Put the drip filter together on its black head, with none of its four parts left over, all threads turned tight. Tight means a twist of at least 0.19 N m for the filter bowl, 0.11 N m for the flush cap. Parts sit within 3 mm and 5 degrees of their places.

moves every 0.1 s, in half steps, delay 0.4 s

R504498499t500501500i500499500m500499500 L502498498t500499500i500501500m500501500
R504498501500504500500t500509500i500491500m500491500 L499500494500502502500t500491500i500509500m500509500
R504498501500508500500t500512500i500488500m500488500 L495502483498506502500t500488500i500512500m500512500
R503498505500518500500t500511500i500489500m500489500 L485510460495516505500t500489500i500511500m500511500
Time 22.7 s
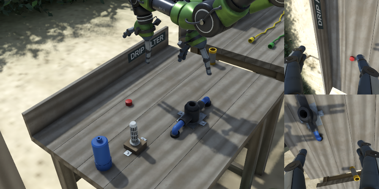C537 R542670521500600500437500578126t500425646i512574647m488574647e610592506 L485657541470588537555548432126t500575645i512426647m488426647e547595464

R505498507500530500500t500510499i500490499m500490499 L472520433492526509500t500489500i500511500m500511500
R504498511500540500500t500511500i500489500m500489500 L465528407490534510500t500489500i500511500m500511500
R506498511500548502500t500511500i500489500m500489500 L461532390486540511500t500489500i500511500m500511500
R506498513500552502500t500512500i500488500m500488500 L463534376482544511500t500489500i500511500m500511500
R506498513500554500500t500511500i500489500m500489500 L467534369480546508500t500489500i500511500m500511500
R505496515500554500500t500511500i500489500m500489500 L474532362476546506500t500489500i500511500m500511500
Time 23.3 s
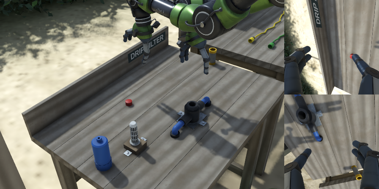C537 R542670522500600500445500584100t500440646i512558647m488558647e611593507 L482659535471588538548547426101t500560646i512442647m488442647e547598460

R506498513500554500500t500501500i500499500m500499500 L483532360475544503500t500489500i500511500m500511500
R505498515500554500500t500510499i500492499m500492499 L490530357471542500500t500489500i500512500m500512500
R505498515500554502500t500504500i500496500m500496500 L498526355470542498500t500496499i500503499m500503499
R505498515500554502500t500505500i500495500m500495500 L503522354470540496500t500484497i500512498m500512498
R506498513500554502500t500509499i500493500m500493500 L509520353469538494500t500497500i500502500m500502500
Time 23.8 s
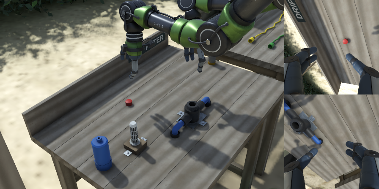C537 R542670525500600500476500597067t500457646i512542647m488542647e617597508 L475666511477591535522540411068t500543646i512458647m488458647e549605448

R506498513500554500500t500521495i500484497m500484497 L515516352467536491500t500485497i500512498m500512498
R505498515500554500500t500499500i500499500m500499500 L521514353467536489500t500503501i500499501m500499501
R505500515500554500500t500493501i500504500m500504500 L526510358468532487500
R505498515500554500500i500508501m500508501 L529506365468530486500m500496501
R506498513500554502500 L528502387472524486500
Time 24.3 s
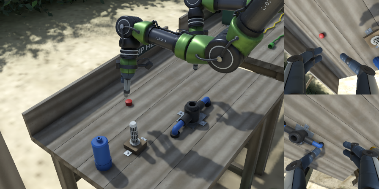C537 R542670528500600500511500599051t500466645i512535647m488535647e623601508 L474671484487596523497522403043t500529645i512469646m488469646e554611437

R505498515500554502500 L523500413478518489500
R505500515500554502500 L517500444t500501500
R505500515500554500500 L510498471493506496500
R505498515500554500500
R506498513500552500500
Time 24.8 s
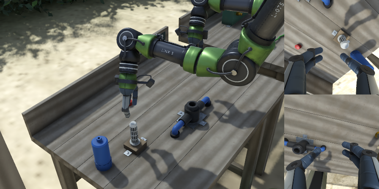C537 R543669531500600500545500589054t500464645i512535646m488535646e628605507 L479673458498600505478504403045t500531645i512469647m488469647e560614429

R503498515502552500500
R504498513502554500500
R504498513502554500500
R506498513500554502500
R505500515500554502500
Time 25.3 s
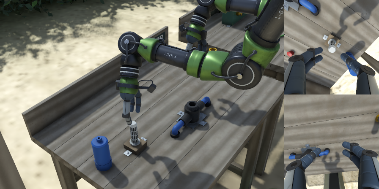C537 R543670534500600499573500568055t500463645i512535646m488535646e633608505 L480673453500600500475500403046t500532645i512469647m488469647e561615429

R505498515500554502500
R503498515500552500500
R504498513500550500500
R504498511502544500500
R504498509502534500500
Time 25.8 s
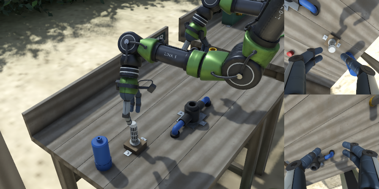C537 R544670536500600500592500538055t500463645i512535646m488535646e637610503 L480673453500600500475500403046t500532645i512469647m488469647e561615429

R503498507502522500500
R504500503
hold
hold
hold
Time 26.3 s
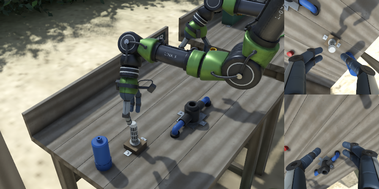C537 R544670539500600500600500509055t500463645i512535646m488535646e639611501 L480673453500600500475500403046t500532645i512469647m488469647e561615429

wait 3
R506496499 L504496499
hold
hold
L504498499
hold
hold
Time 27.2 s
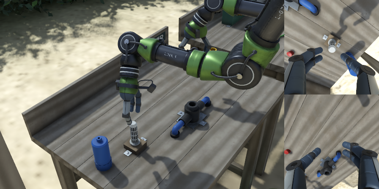C537 R544670539500600500600500507055t500463645i512535646m488535646e639612501 L480673453500600500475500403046t500532645i512469647m488469647e561615429

Lt500499500i500501500m500501500
L502510498t500495500i500505500m500505500
L502526498
L502554498t500495500i500505500m500505500
L504576499t500499500i500501500m500501500
L504582499t500496499i500504499m500503499
L504574499t500497500i500504500m500503500
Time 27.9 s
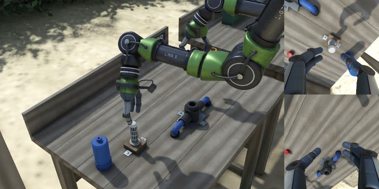C537 R544669539500600500600500507055t500463645i512535646m488535646e639612501 L480674453500600500475500403041t500530645i512471647m488471647e561615428

L502552498t500489500i500511500m500511500
L502532498t500498500i500502500m500502500
Lt500499500i500502500m500502500
Lt500496500i500504500m500505500
Lt500494499i500505499m500504499
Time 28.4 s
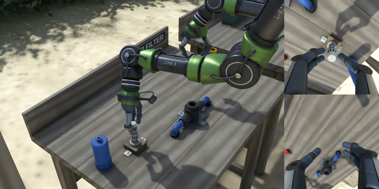C537 R544669539500600500600500507055t500463645i512535646m488535646e639612501 L480688453500600500475500403028t500523645i512478647m488478646e559614429

Lt500498500i500503500m500502500
Lt500498499m500501499
Lt500494498i500505499m500505499
L504496501t500488496i500509497m500509497
L504484501500504502500t500488495i500510496m500510497
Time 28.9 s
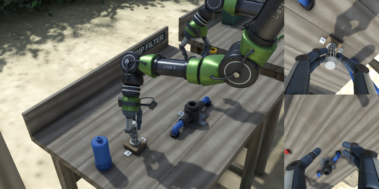C537 R544669539500600500600500507055t500463645i512535646m488535646e639612501 L480690452500600500475500403019t500519645i512482647m488482646e559614429

L507466504500512502500i500510496m500510497
L520440510500524500500t500489496
L540420522500534500500
L569414540500542500500
L595420558500548500500
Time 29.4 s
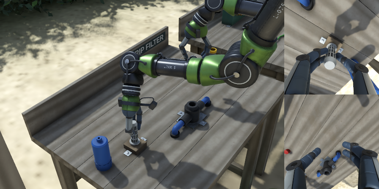C537 R544669539500600500600500507055t500463645i512535646m488535646e639612501 L480690453500600500474500403017t500517644i512483646m488483646e560614429

L613432569500552500500
L624442576500552500500
L629452579500552500500
L633458579500552500500
L635466582500554498500
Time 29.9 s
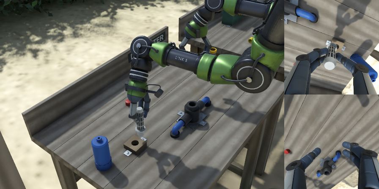C537 R544669539500600500600500507055t500463645i512535646m488535646e639612501 L492675460499600500449500414017t500517644i512483646m488483646e572618425

L635472582500554498500
L633480581500552498500
L626488576500548498500
L604494561500538498500
L577498546500528498500
